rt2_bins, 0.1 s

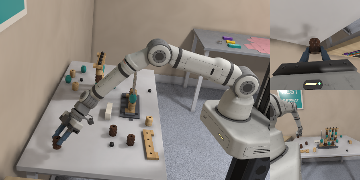R 844 -88 86, 62 27 -74, -40 91 0, 37. Base. Camera 876 996 916, -28 -84 -46, -96 25 12

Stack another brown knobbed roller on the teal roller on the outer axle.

0 120 120 144 128 128 126 255 128 128 128
